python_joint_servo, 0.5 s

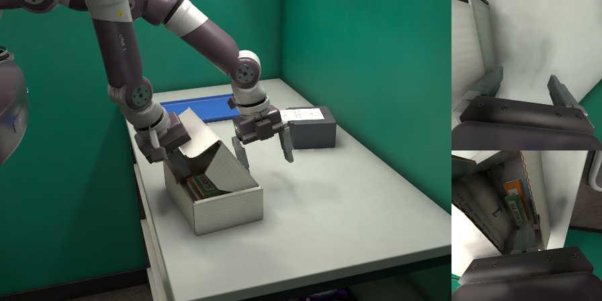R joints -28 29 53 90 2 -20 -66, 433 3 91, 42 21 -88, -90 1 -43, 0. L joints -17 77 10 45 0 37 -70, 623 13 64, 19 -6 -98, 98 4 19, 93. Torso joints 820. Base. Camera 267 -947 585, 24 87 -43, 96 -28 -4
right.servo_j([-0.484, 0.503, 0.916, 1.579, 0.039, -0.352, -1.160])
right.gripper.move(0.000)
left.servo_j([-0.305, 1.338, 0.167, 0.782, -0.001, 0.646, -1.228])
left.gripper.move(0.093)
torso.move(0.820)
base.move(0.000, 0.000, 0.000)

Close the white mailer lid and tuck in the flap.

right.servo_j([-0.462, 0.560, 0.957, 1.518, 0.005, -0.514, -1.148])
left.servo_j([-0.308, 1.331, 0.176, 0.793, -0.007, 0.632, -1.223])
